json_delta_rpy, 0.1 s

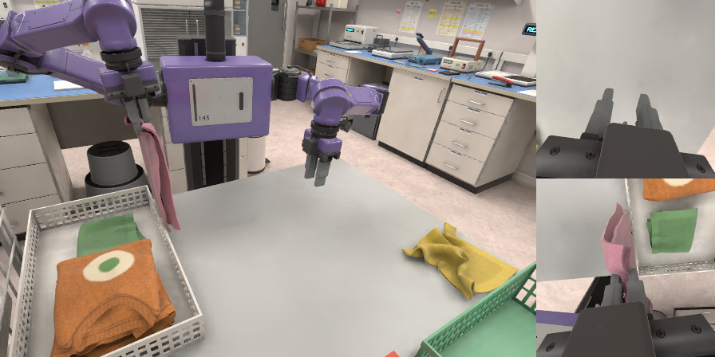R 416 -231 1073, -2 11 -99, 19 -98 -11, 10. L 463 171 915, 0 -5 -100, -99 -17 1, 33. Base. Camera 1070 -202 1319, -80 32 -51, 34 94 5

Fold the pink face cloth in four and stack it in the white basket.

{"right": {"position": {"x": -0.4, "y": -7.5, "z": -1.4}, "grip": 0.06}}
